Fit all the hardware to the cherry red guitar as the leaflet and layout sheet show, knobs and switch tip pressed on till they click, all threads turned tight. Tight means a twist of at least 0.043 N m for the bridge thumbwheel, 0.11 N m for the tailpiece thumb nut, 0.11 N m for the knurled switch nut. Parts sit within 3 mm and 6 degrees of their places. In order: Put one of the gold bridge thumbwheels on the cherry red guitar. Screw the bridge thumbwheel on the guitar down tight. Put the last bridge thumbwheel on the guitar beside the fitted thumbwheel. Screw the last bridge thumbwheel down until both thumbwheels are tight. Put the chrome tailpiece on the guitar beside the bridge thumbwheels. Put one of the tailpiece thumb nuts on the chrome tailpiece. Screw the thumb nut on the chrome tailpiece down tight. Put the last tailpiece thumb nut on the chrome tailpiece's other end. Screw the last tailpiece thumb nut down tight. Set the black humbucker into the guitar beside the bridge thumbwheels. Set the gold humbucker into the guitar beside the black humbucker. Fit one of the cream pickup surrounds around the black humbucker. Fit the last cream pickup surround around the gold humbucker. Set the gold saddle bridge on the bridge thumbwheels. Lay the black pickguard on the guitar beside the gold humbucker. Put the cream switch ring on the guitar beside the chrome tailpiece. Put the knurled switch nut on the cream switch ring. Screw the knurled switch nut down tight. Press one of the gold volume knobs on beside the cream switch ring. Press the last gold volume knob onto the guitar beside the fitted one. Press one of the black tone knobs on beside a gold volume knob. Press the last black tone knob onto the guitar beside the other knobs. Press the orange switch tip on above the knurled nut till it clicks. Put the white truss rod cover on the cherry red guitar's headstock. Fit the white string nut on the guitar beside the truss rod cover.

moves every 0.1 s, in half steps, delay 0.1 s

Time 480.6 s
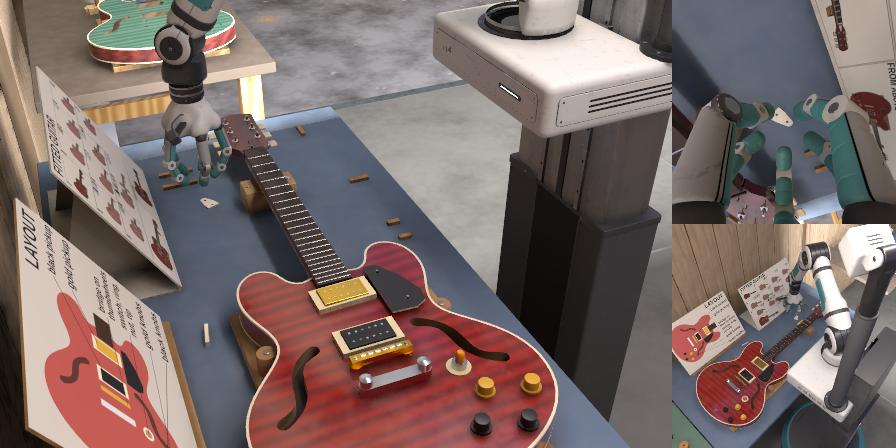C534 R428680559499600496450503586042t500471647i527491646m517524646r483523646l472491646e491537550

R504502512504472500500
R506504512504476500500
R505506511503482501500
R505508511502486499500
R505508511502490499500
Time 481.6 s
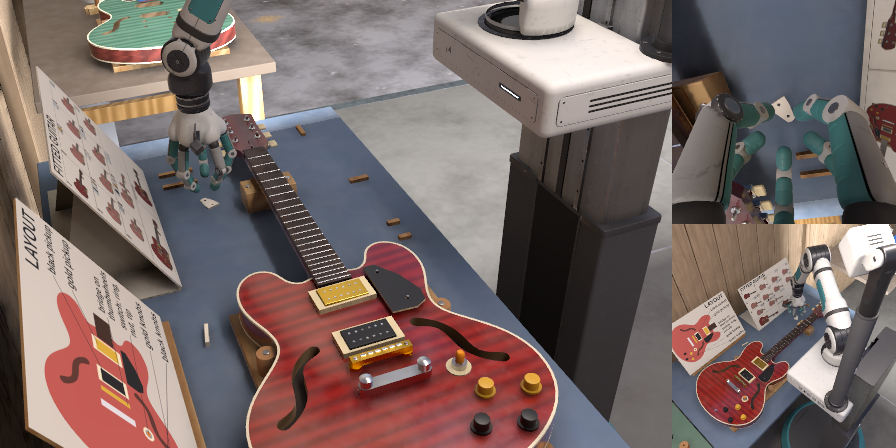C534 R430688565500600499429501571042t500471647i527491646m517524646r483524646l472491646e489542553

hold
hold
hold
R504508500501498502500
R504518500
R504524498
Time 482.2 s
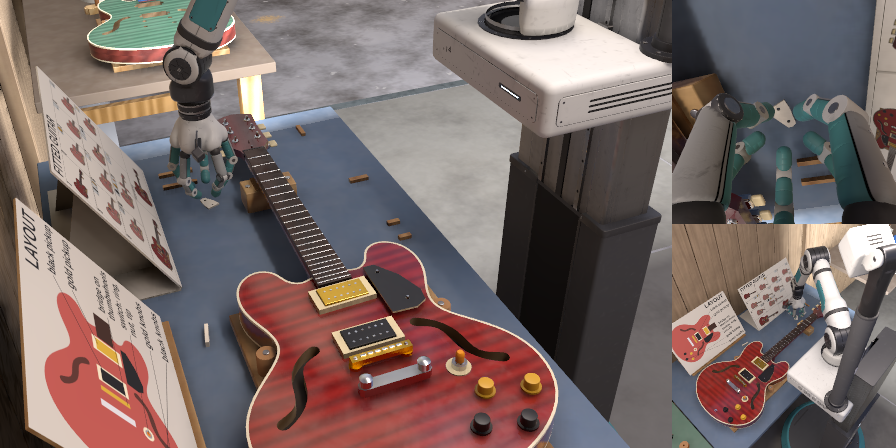C534 R430691565500600500429500570042t500471647i527491646m517524646r483524646l472491646e488545553

R502526499
R502524499
R503518501
R503508501
hold
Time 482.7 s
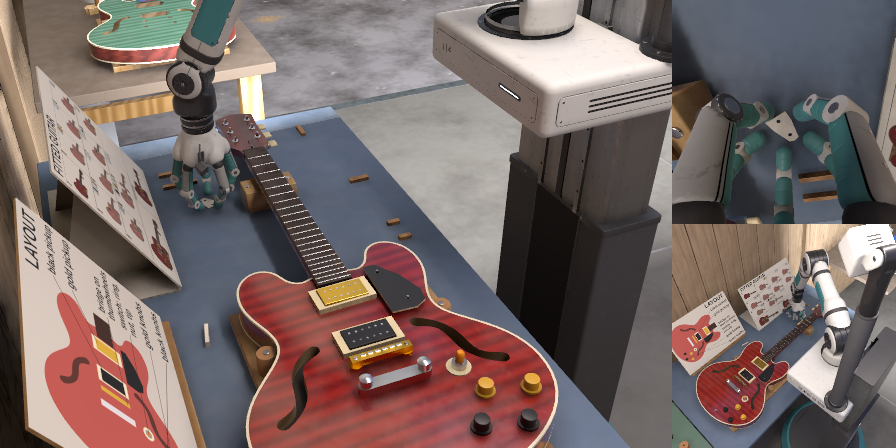C534 R430697565500600500429500570042t500471647i527491646m517524646r483524646l472491646e486550554

hold
Rt500503500i493502500m496494500r504495500l501500500
Rt500512500l507502501
Rt500511501i493502500
R502500499t500510501i493503500l507502500
Rt500503500i496502500m499499500l507502500
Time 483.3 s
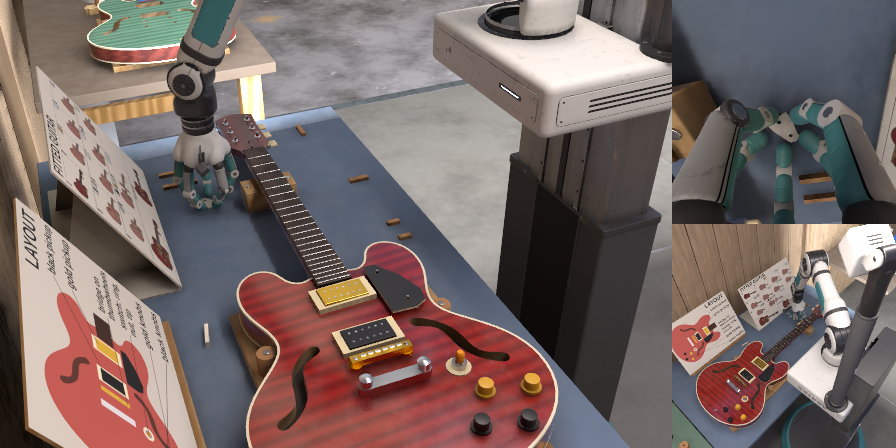C534 R430697565500600500429500570029t500480647i522493647m514519646r486519646l476492647e486550554

Rt500497499i498501500l507502500
Rt500491498l504501500
Rt500491498i501499500l501500499
Rt500496500l498499499
Rt500501501l494498499
